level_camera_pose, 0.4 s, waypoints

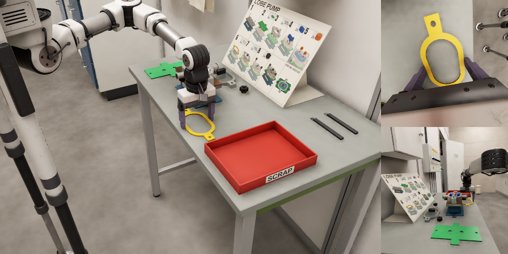R 3 620 894, 0 100 0, -90 0 -44, 91. Camera 633, -2 58 81, 100 3 0
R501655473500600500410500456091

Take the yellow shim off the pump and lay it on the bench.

R501655473500600500410500456105
